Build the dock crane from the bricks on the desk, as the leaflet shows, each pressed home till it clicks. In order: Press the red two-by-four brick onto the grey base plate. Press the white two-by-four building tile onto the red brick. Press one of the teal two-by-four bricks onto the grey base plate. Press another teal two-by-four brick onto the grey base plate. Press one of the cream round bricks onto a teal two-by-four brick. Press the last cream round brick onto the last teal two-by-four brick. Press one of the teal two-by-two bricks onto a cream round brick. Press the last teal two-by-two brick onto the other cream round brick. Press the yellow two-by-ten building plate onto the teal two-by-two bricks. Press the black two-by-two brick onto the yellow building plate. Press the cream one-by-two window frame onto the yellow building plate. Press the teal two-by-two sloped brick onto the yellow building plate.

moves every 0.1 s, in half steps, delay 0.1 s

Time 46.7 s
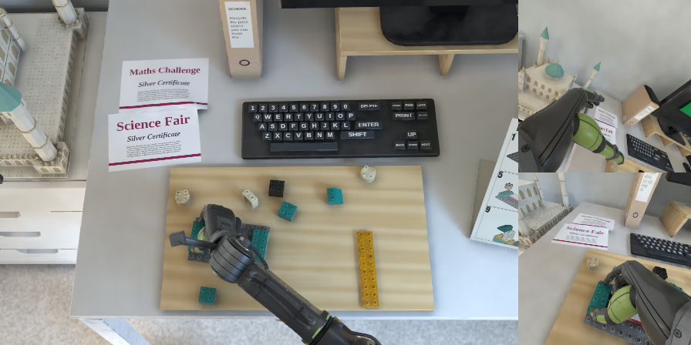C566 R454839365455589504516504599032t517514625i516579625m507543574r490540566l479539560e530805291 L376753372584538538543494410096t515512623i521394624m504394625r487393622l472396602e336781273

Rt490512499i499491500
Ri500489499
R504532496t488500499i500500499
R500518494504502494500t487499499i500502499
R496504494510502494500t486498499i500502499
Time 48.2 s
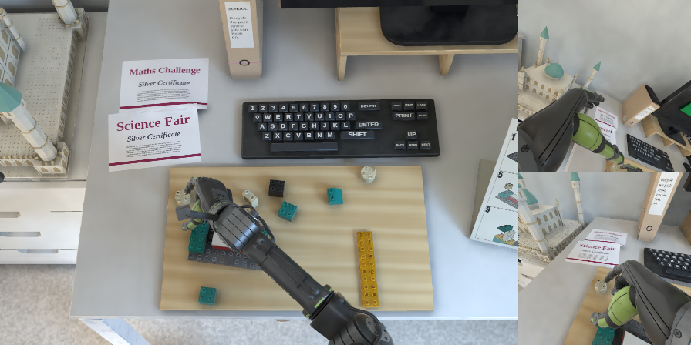C566 R447832379441581500501501600043t514507624i515586625m507543574r490540566l479539560e530800299 L376753373584538537543494410096t515512623i521394624m504394625r487393622l472396602e336781273

R486520543501488518500
R491520524501492512500
R496512508
hold
R502498498
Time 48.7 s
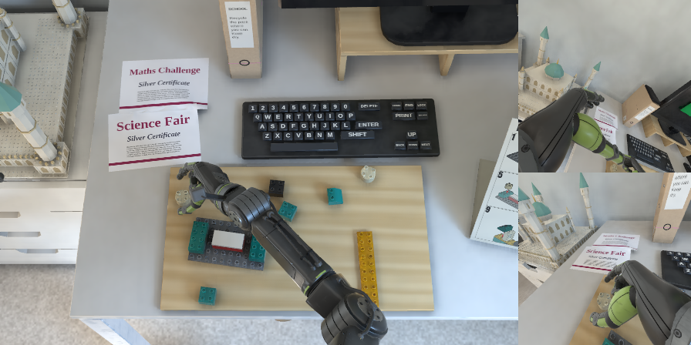C566 R444836387432573495492500600043t515507624i515586625m507543574r490540566l479539560e527795306 L376753373584538537543494410096t515512623i521394624m504394625r487393622l472396602e336781273

hold
R502500498t500504500i500494500
R502508498
R504516500t500504500i500494500
R504520500500502500500t500504500i500495500
R502518498t500504500i500495500
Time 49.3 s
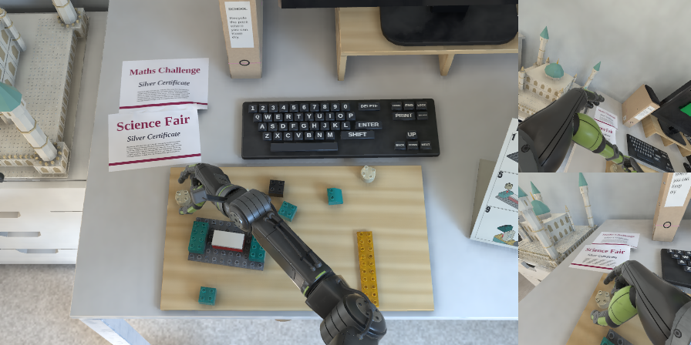C566 R445839388432573495493500600036t515511624i515580625m507543574r490540566l479539560e526796306 L376753373584538537543494410096t515512623i521394624m504394625r487393622l472396602e336781273

R502516498i500495500
R502510498t500504500i500495500
Rt500504500i500495500
R502500498t500504500i500495500
Rt500504500i500495500
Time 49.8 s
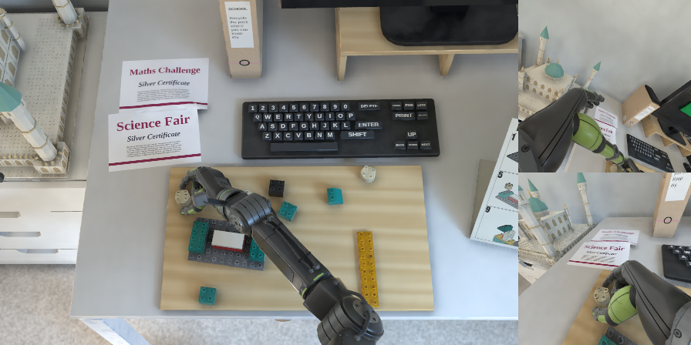C566 R445842388432573495493500600026t515517624i515572625m507543574r490540566l479539560e525796306 L376753373584538537543494410096t515512623i521394624m504394625r487393622l472396602e336781273

Rt500505500i500495500
Rt500505500i500495500
Rt500505500i500495500
Rt500505500i500495500
Rt500504499i500496499
Rt501509498i502491497m500500498r500500498l500500498
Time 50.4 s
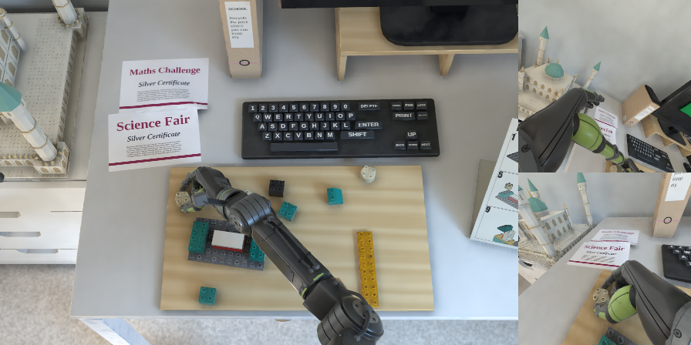C566 R445842388432573495493500600017t515522625i515566626m507543574r490540566l479539560e525796306 L376753373584538537543494410096t515512623i521394624m504394625r487393622l472396602e336781273

Rt501514496i502486495m500500497r500500497l501500497
Rt501514497i502487496m500500497
Rt501515496i502486496m500500497r500500497l501501497
Rt501515497m500500497r500500497
Rm500500497r500500497l500500498
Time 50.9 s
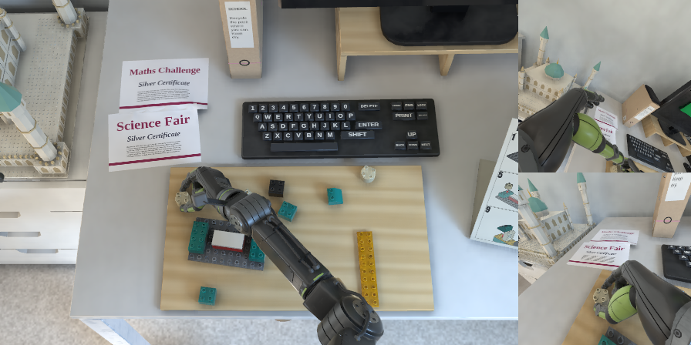C566 R445842388432573495493500600016t515523624i515565625m507543570r490540562l479540556e525796306 L376753373584538537543494410096t515512623i521394624m504394625r487393622l472396602e336781273

R502494498m500500497r500500497l500500498
R502480496
R505466488500502500500m500500497r500501497l500501498
R514456467500508500500
R522454447500514500500m500500497l500501498
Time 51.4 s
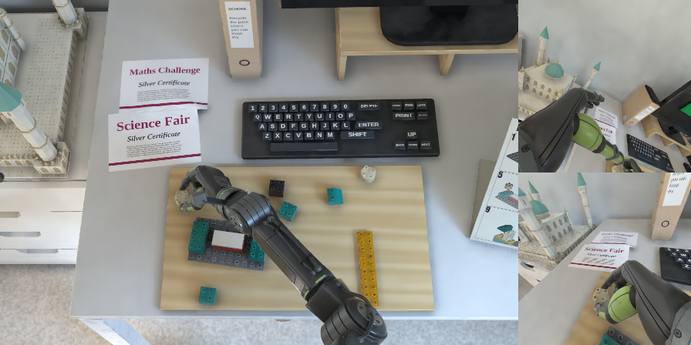C566 R445838386432573496495500600016t515523624i515565625m507543566r491541558l479540553e527797305 L376754373584538537543494410096t515512623i521394624m504394625r487393622l472396602e336781273

R529458431500518500500m500501498r499501499
R532466424500522502500e531532428
R531482426500522502500
R525498437500518500500r500502499l500501500
R516514461500510500500
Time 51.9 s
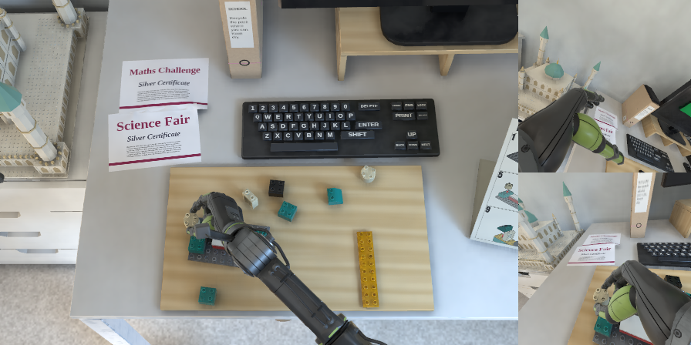C566 R453829368432573509513500599016t515523624i515565625m507544563r490542557l478541551e535805287 L376753373584538537543494410096t515512623i521394624m504394625r487393622l472396602e336781273

R507522484
R504514494
R502504496498500500500
hold
hold
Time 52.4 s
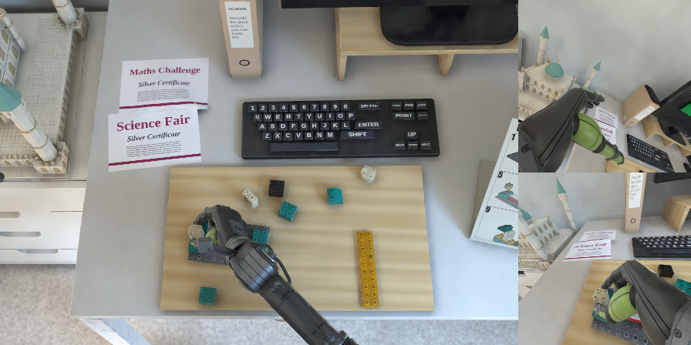C566 R454833365433573511516500599016t515523624i515565625m507544563r490543556l478542551e535807280 L376754373584538537543494410096t515512623i521394624m504394625r487393622l472396602e336781273

R502504498500504500500
R504508500500506500500
R502510498500506500500
R502506500
R500508498
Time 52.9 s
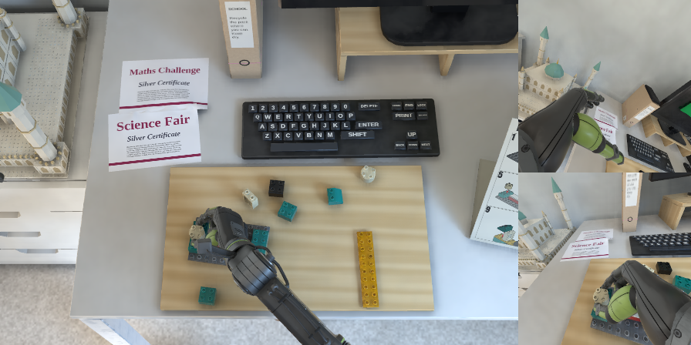C566 R454835365433573513519500598016t515523624i515565625m507544563r490543556l478542551e534808279 L376753373584538537543494410096t515512623i521394624m504394625r487393622l472396602e336781273

R502508498
hold
R502506498500500500500
hold
hold
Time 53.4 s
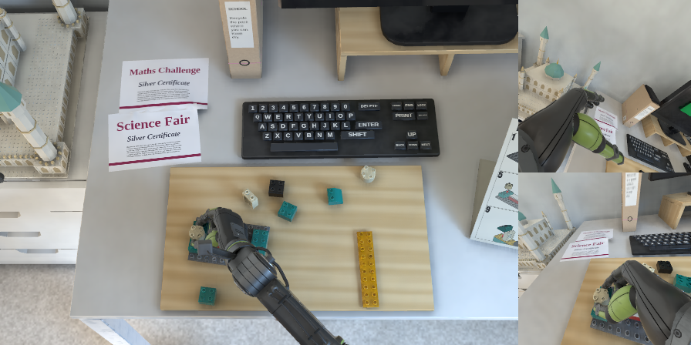C566 R454835365433573513519500598016t515523624i515565625m507544563r490543556l478542551e533809278 L376753373584538537543494410096t515512623i521394624m504394625r487393622l472396602e336781273

R502510498t501518496i502483495
R504516498t502527492i504475491
R504522496t502528491i505474490
R506526496t501529490i505473489
R506526498
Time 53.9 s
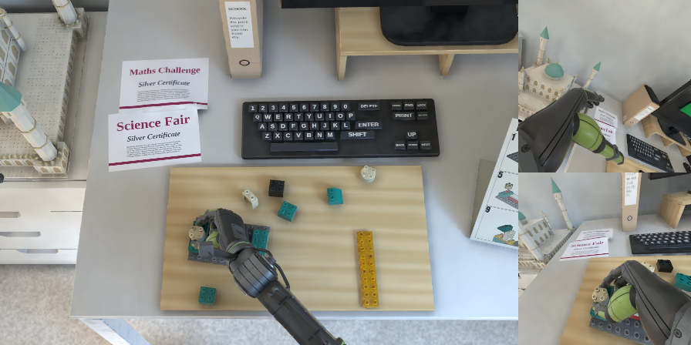C566 R455837365433573514519500598015t519524624i523564626m507544563r490543556l478542551e533809278 L376753373584538537543494410096t515512623i521394624m504394625r487393622l472396602e336781273

R504528498
hold
hold
hold
R504518498t499515497i501486496
R502508498t499500500i500500501
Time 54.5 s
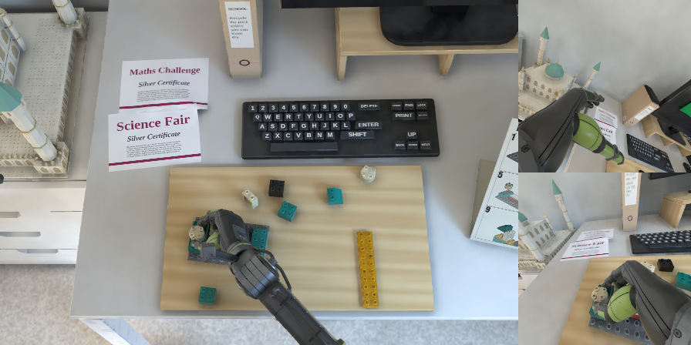C566 R455837365432572514519499598015t519524624i516564625m507544563r490543556l478542551e534809277 L376753373584538537543494410096t515512623i521394624m504394625r487393622l472396602e336781273

R500504498t500498500i500502500
R498498498t500496500i501504500
R498496498t499490500i500512499m500499503r500499502l500499501
R498490498t497487500i499516499m500500506r500500504l501498505
R502476498t497493500i499511500m499500506r500499504l500499503
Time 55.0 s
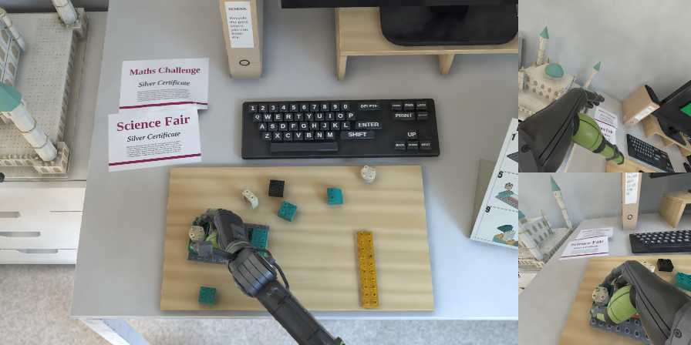C566 R454837365433573513519500598027t518516624i516574625m507544565r490542557l478541552e533809278 L376753373584538537543494410096t515512623i521394624m504394625r487393622l472396602e336781273

R508464502t497499500i499504500m499500506r500497504l501498503
R530456509500504500500m500500505r500498504l501498503
R555452517500508500500i500499500m500500504r500499505e537482512
R577460526500512500500e549478510
R592472534500514500500l500500501
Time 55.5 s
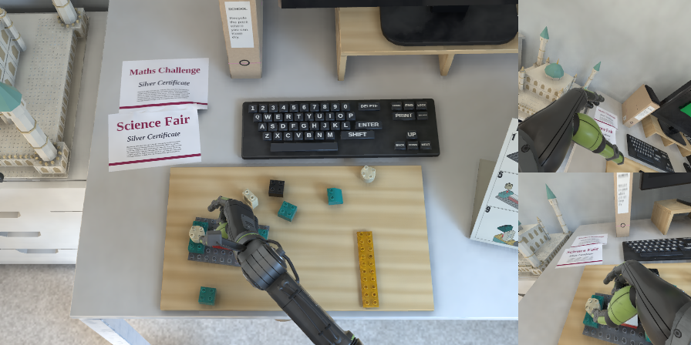C566 R462827368434573516524500597034t515513624i515581625m506544574r490540564l479538558e537807279 L376753373584538537543494410096t515512623i521394624m504394625r487393622l472396602e336781273

R596484536500514500500r500500501l500500501
R596488534500516500500
R598492533500516500500l500501501
R598496535500516500500
R598500535500516500500e540474498
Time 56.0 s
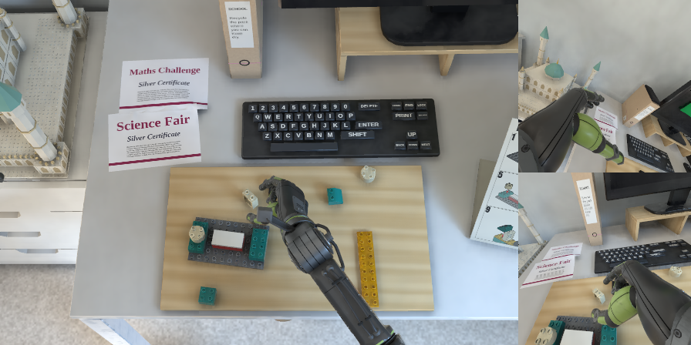C566 R488824377437573525537500593034t515513624i515580625m506544574r490540566l479539559e549801279 L376753373584538537543494410096t515512623i521394624m504394625r487393622l472396602e336781273

R598502535500516500500
R598504533500516500500
R598504533502516500500
R596508536502516500500
R594512536500516500500
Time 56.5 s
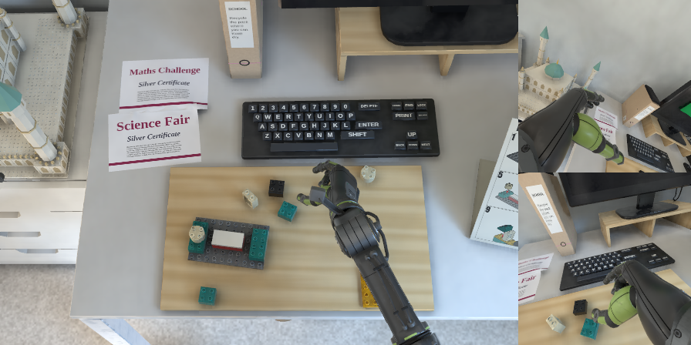C566 R514825387441573534550500587034t515513624i515580625m506544574r490540566l479539559e558795278 L376753373584538537543494410096t515512623i521394624m504394625r487393622l472396602e336781273

R596516536500516500500
R594520534500516500500
R587526530500514500500e509484516
R577532526500512500500e505486518
R555534519500510500500e497496516
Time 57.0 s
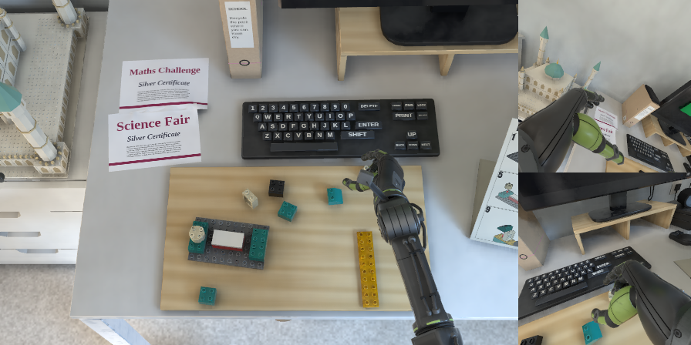C566 R539831396446573542561500579034t515513624i515580625m506544574r490540566l479539559e562791281 L376753373584538537543494410096t515512623i521394624m504394625r487393622l472396602e336781273

R531532511
R512518503
R504506500500502498500
hold
hold
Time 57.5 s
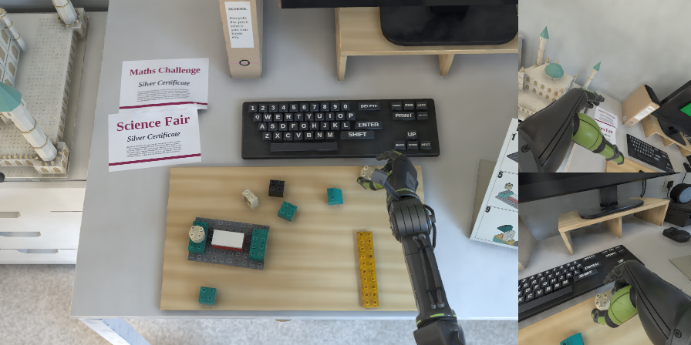C566 R545837399448573544564500577034t515513624i515580625m506544574r490540566l479539559e561790284 L376753373584538537543494410096t515512623i521394624m504394625r487393622l472396602e336781273

hold
R500498498
hold
R498498496
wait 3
R498504498t500505500i500495500
R498510498
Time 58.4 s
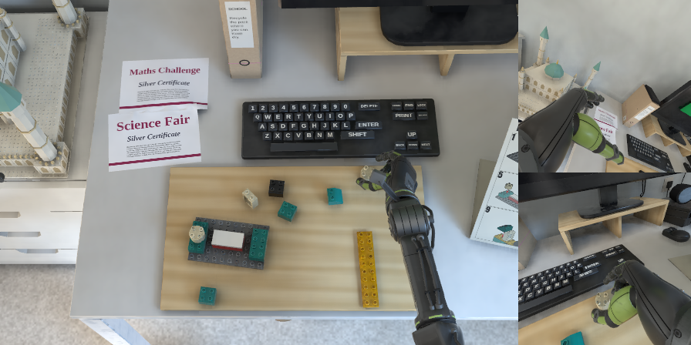C566 R545837398448573544564500576034t515513624i515580625m506544574r490540566l479539559e561791283 L376753373584538537543494410096t515512623i521394624m504394625r487393622l472396602e336781273

R498516498i500495500
R498518498t500504500i500496500
R500514498i500496500
R502510498t500504500i500496500
Rt500504500i500496500
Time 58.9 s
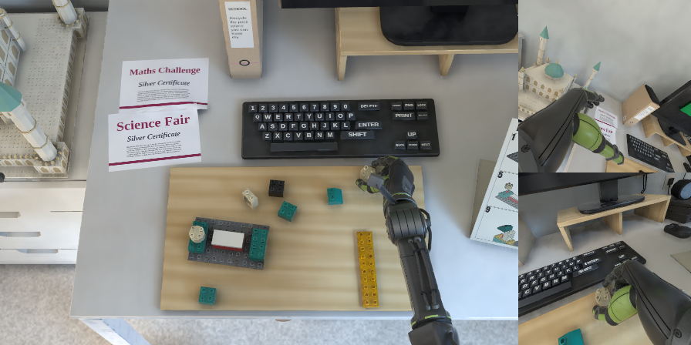C566 R544841398448573544564500577024t515519624i515573625m506544574r490540566l479539559e559792284 L376753373584538537543494410096t515512623i521394624m504394625r487393622l472396602e336781273

Rt500504500i500496500
Rt500504500i500496500
Rt500504500i500496500
Rt500501500i500498500
R500498498t500504499i500495499
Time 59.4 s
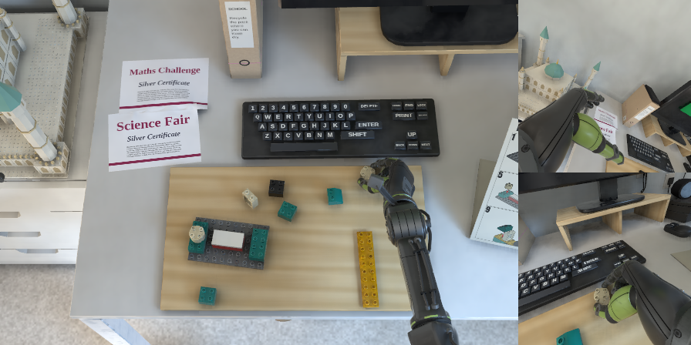C566 R545842398448573544564500577017t515524624i516569626m506544574r490540566l479539559e559792284 L376753373584538537543494410096t515512623i521394624m504394625r487393622l472396602e336781273

Rt501509498i501490497m500500497r500500497l500500498
Rt501514497i502486496l501500497
R500494498m500500497r500500497
R496478496t501514497m500500497r500500497l501501498
R490460490502498500500m500500497r500500497l501500498
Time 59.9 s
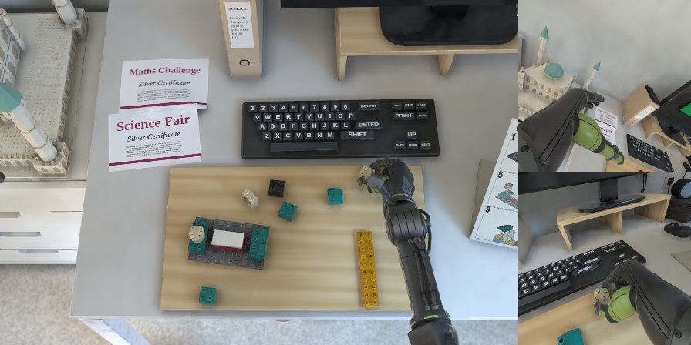C566 R544841398448573544564500576015t515525624i516567625m506544571r490540563l479539556e559792284 L376753373584538537543494410096t515512623i521394624m504394625r487393622l472396602e336781273

R465452472502494500500m500500497r500500497l500500498
R440454455500492500500
R423460444500490500500m500500497r500501497l500500498
R417468440500488502500
R413478438500488502500m500500497l500501498
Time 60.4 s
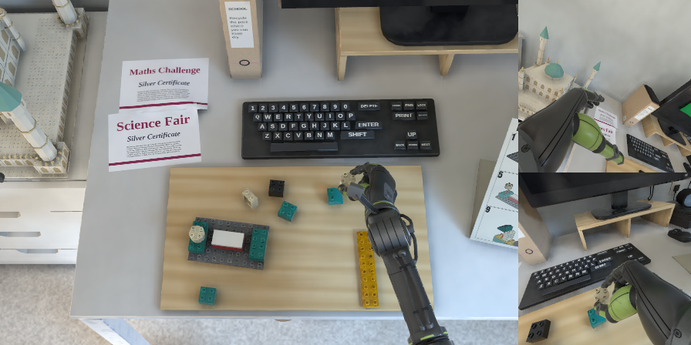C566 R530830388446573541559499580015t515525624i516567625m506544566r491541558l479540553e561794276 L376753373584538537543494410096t515512623i521394624m504394625r487393622l472396602e336781273

R411482438500488500500m500501497r499501498e493514470
R413486438500488500500
R413490438500488500500
R413496438500486502500r500502499l500501499
R413500438500486502500
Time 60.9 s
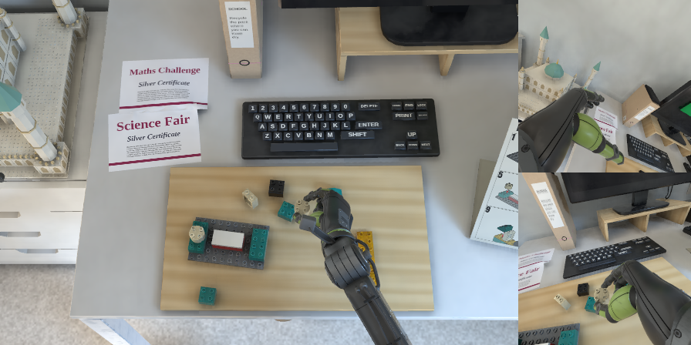C566 R506826372441573535551500586015t515525624i516567625m506545563r490542556l478541552e557799267 L376753373584538537543494410096t515512623i521394624m504394625r487393622l472396602e336781273

R415508440500488500500
R423516446500490500500
R446524460500492500500
R469528475
R487520489
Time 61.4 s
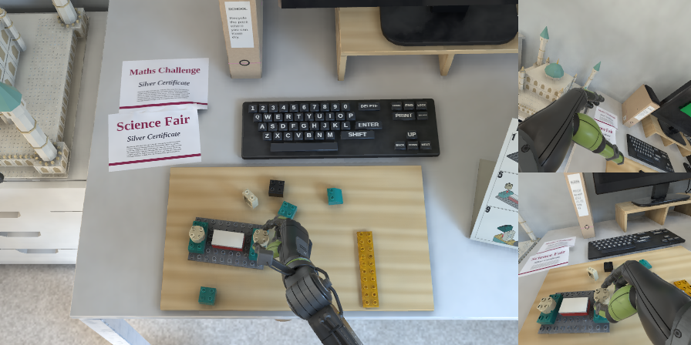C566 R486831359439573529543500590015t515525624i516567625m506545563r490543556l478542551e549805260 L376753373584538537543494410096t515512623i521394624m504394625r487393622l472396602e336781273

R498506496500498502500
hold
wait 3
R502498500
R504498500
hold
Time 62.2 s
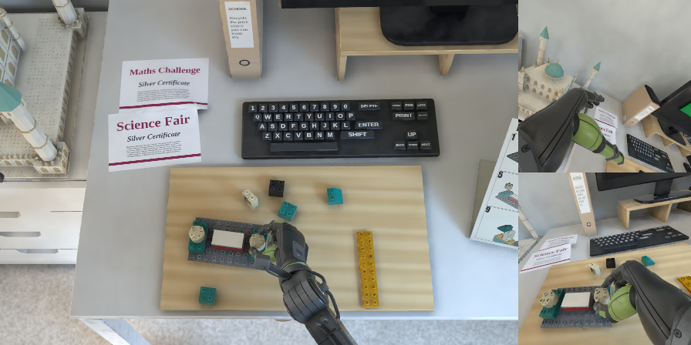C566 R485833358438573529542500591015t515525624i516567625m506545563r490543556l478542551e547806259 L376753373584538537543494410096t515512623i521394624m504394625r487393622l472396602e336781273

hold
hold
R500500502
R500502506500502500500t502514497i501487497
R502504504
R502506502
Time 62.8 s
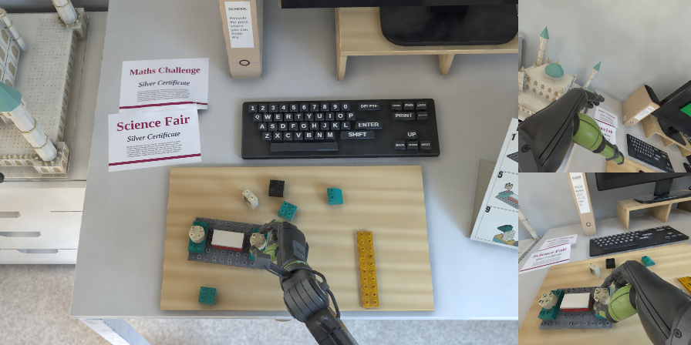C566 R485833359438573529542500591015t515526624i516567625m506545563r490543556l478542551e547806259 L376753373584538537543494410096t515512623i521394624m504394625r487393622l472396602e336781273

R502508500
R502506500
R502508498e506496504
R502508498e504498504
hold
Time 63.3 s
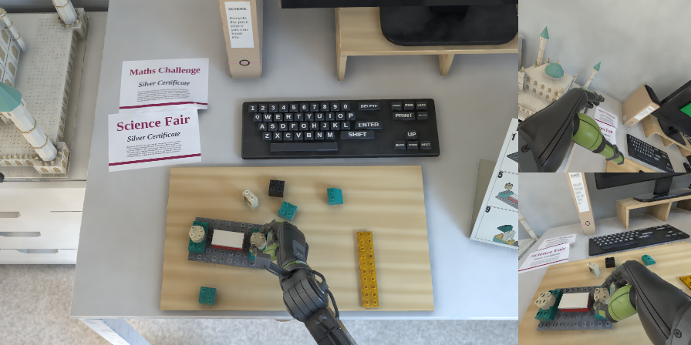C566 R485835360438573529542500591015t516526624i515567625m506545563r490543556l478542551e547806259 L376753373584538537543494410096t515512623i521394624m504394625r487393622l472396602e336781273

R502506498498500500500
hold
hold
R502510498t501521493i503480493r500500501
R504516498t502526491i504474490
R504522496t501527490
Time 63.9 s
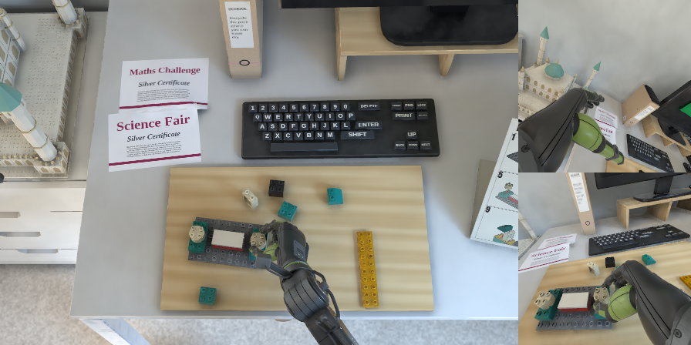C566 R486835360438573529542500591015t516526624i516567625m506545563r490543556l478542551e547806260 L376753373584538537543494410096t515512623i521394624m504394625r487393622l472396602e336781273

R506528496t501528490i503473490r500500499
R504530496
R504530496
R502528498
R502526498
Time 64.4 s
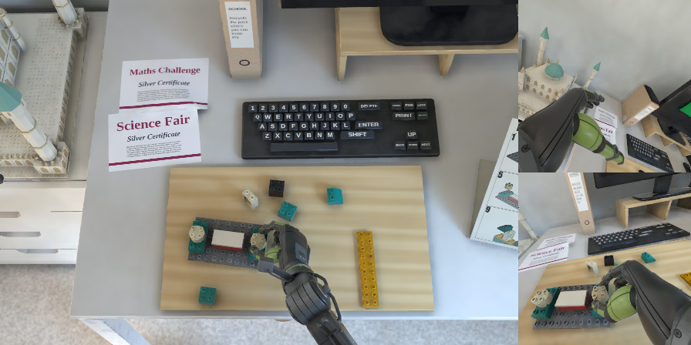C566 R486837359437572530542499591014t521526624i523566625m506545563r490543556l478542551e547806258 L376753373584538537543494410096t515512623i521394624m504394625r487393622l472396602e336781273

hold
hold
R500516498t498514496i497485495
R498506500t499500500i500499500
R498502500t500498500i501502500
R498496500t501496500i502504500
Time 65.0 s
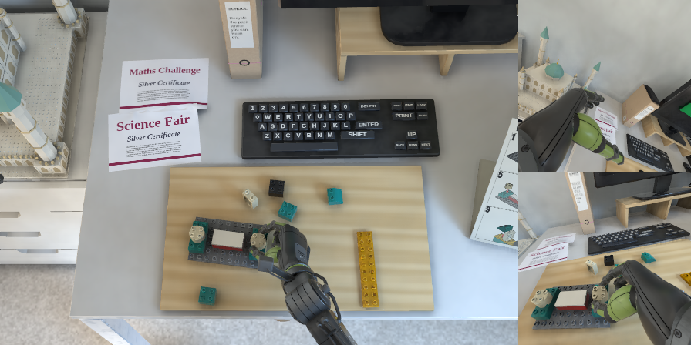C566 R486837359438572529542500591016t521525624i522567626m506545563r490543556l478542551e547806259 L376753373584538537543494410096t515512623i521394624m504394625r487393622l472396602e336781273

R496492500t499489500i500511500m500499503r500499502l500499501
R498488498t496488500i496512500m500499507r500497503l501498505
R500480498t495492500i495508500m500498507r500498506l500499504
R504470502t496498500i495503500m500500506r500499504l500499503
R515460515i496500500m500500505l501499504
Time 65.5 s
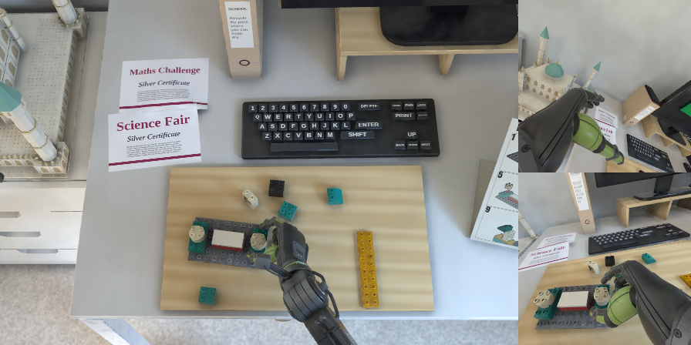C566 R485835359438573529542500591034t518513624i520580626m506543569r490540559l478540554e547806259 L376753373584538537543494410096t515512623i521394624m504394625r487393622l472396602e336781273

R530460533500502498500i497500500r500500502l501499504
R543476554r500500502
R551498566500502498500t499500501r500500502
R551516564500504500500r500500502l500500501e516480543
R545528554500504500500t499500500r500500502e510486534
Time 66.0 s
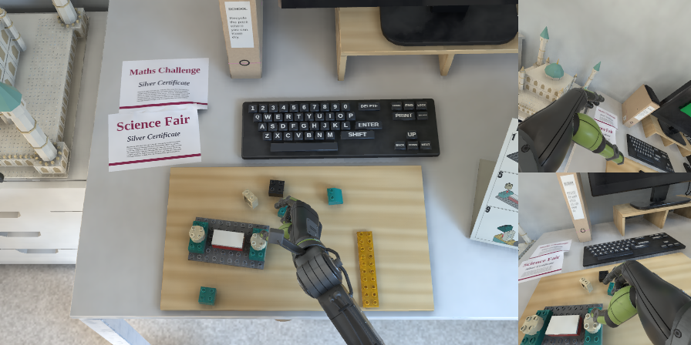C566 R494829370439574529544500590034t516513624i515580626m506543574r490540564l479539559e551803268 L376753373584538537543494410096t515512623i521394624m504394625r487393622l472396602e336781273

R530532535r500500502
R515528513
R504516502
R500506498
hold
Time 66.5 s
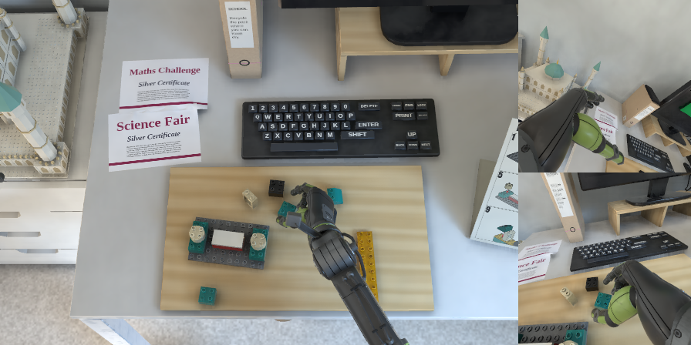C566 R501836378440574530545500589034t515513624i515580626m506543574r490540566l479539559e552801273 L376753373584538537543494410096t515512623i521394624m504394625r487393622l472396602e336781273

hold
R502506498t500505500i500495500
R504514498
R502520496t500505500i500495500
R502522498t500504500i500494500
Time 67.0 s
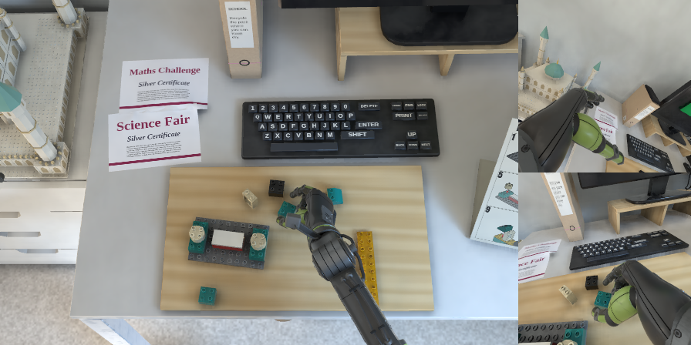C566 R501838378440574530545500589028t515516624i515576626m506543574r490540566l479539559e552802273 L376753373584538537543494410096t515512623i521394624m504394625r487393622l472396602e336781273

R502520498t500504500i500494500
R502514498t500504500i500494500
Rt500504500i500494500
Rt500504500i500494500
Rt500504500i500494500
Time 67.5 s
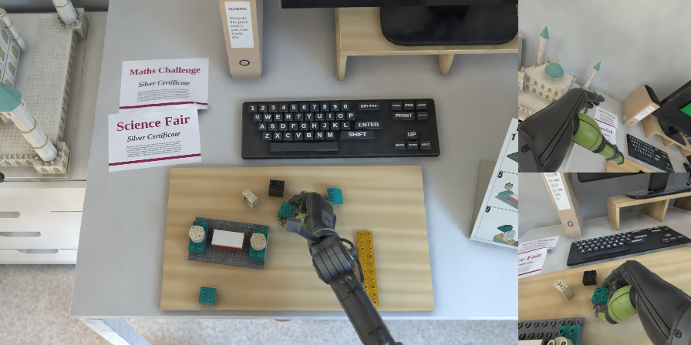C566 R501842378440574530545500589018t515522624i516568626m506543574r490540566l479539559e550803272 L376753373584538537543494410096t515512623i521394624m504394625r487393622l472396602e336781273

Rt500503499i500495498
Rt501509498i501490497m500500498r500500498l500501498
Rt501515496i502486495m500500497r500500497l501500497
Rm500500497l501501497
Rt501515497i502486496m500500497r500500497l501501497
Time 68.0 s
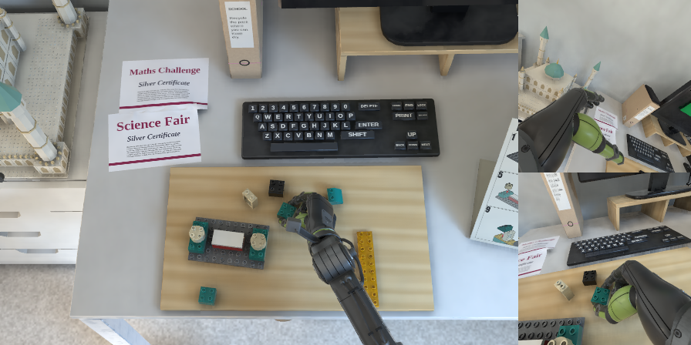C566 R501842378440574530545500589016t515523624i515565625m506544572r490540564l479539558e550803272 L376753373584538537543494410096t515512623i521394624m504394625r487393622l472396602e336781273

R500496498m500500497r500500497
R500480498m500500497r500500497l500500498
R500462496500498500500m500500497r500500497l500500498
R489446482500490500500
R476440465500484500500m500500497r500501497l500501498
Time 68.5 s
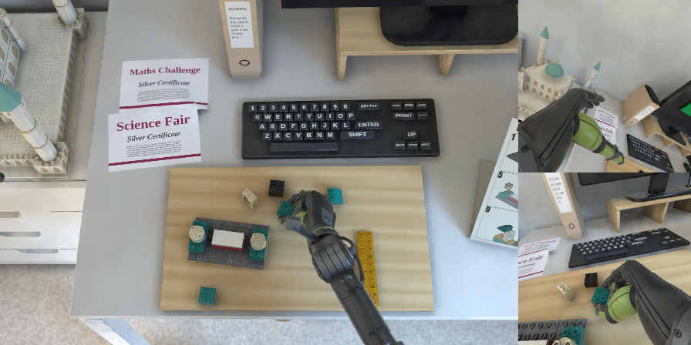C566 R500839378440574530545500589016t515524624i515565625m507544567r490540560l479540554e551802272 L376753373584538537543494410096t515512623i521394624m504394625r487393622l472396602e336781273

R464442452500478500500
R457448442500472500500
R455462440500470500500m500501498r499501499l500501499
R457482444500472500500e528476501
R470504461500480500500
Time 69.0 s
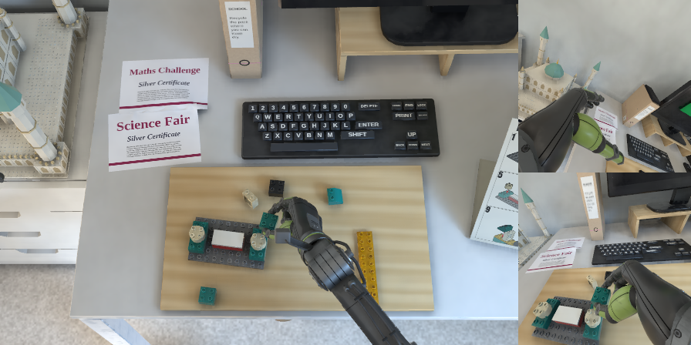C566 R490825365435574517525500597016t515524624i515565625m507544564r490541557l479541552e560796271 L376753373584538537543494410096t515512623i521394624m504394625r487393622l472396602e336781273

R485518479500488502500r500501499
R496516492
R500506498
hold
hold
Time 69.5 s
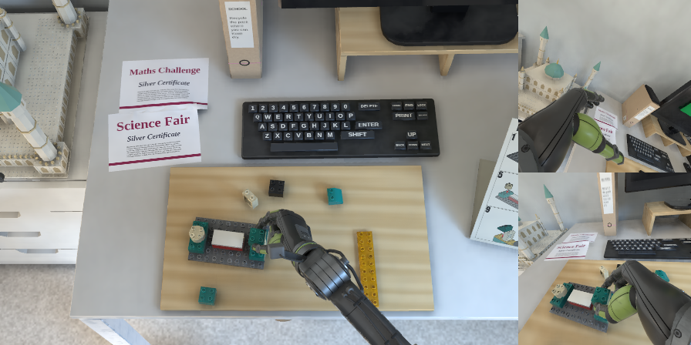C566 R485827360434574510515500599016t515524624i515565625m507545563r490543556l478542551e562795271 L376753373584538537543494410096t515512623i521394624m504394625r487393622l472396602e336781273

R502506500
R502514502500498500500
R502514502
R502508500
R500508498
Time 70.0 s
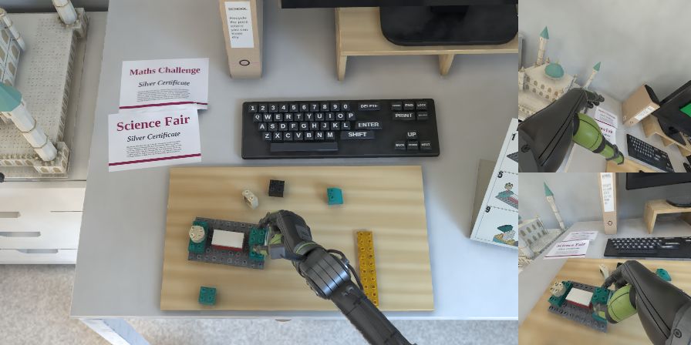C566 R486830360434574509514500599016t515524624i515565625m507545563r490543556l478542551e561795271 L376753373584538537543494410096t515512623i521394624m504394625r487393622l472396602e336781273

R500508498
hold
hold
hold
R502510498t500522494i503479493
R504516498t501528491i505473490
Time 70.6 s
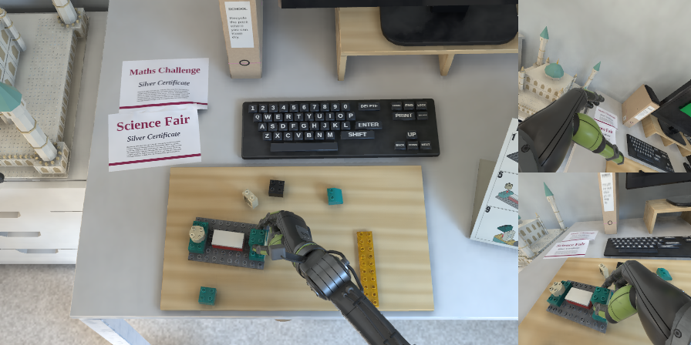C566 R486831360433574510514500599016t516524624i515565625m507545563r490543556l478542551e561795271 L376753373584538537543494410096t515512623i521394624m504394625r487393622l472396602e336781273

R504520496t501529490i505473489
R502522498t499529490i499474489
R504524498
R510530498t501527491
hold
